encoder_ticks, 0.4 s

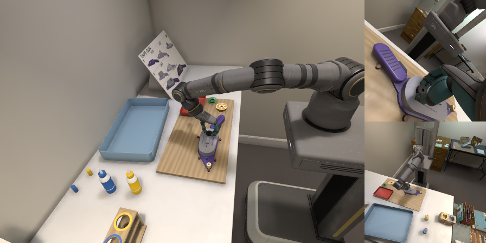R joints -28 74 -48 64 -132 -100 -9, 470 31 58, 0 0 -100, -98 19 0, 20, tips 12 22 104, 18 54 105, 3 55 105. Torso joints 576. Base. Camera 372 649 662, 25 -72 -65, -96 -25 -9
1730,2891,1498,2772,544,913,1947,20,12,22,104,18,54,105,3,55,105,576,0,0,2048

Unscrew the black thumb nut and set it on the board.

1481,2906,1380,2925,367,1118,1391,5,12,32,102,18,49,104,4,52,104,577,0,0,2048
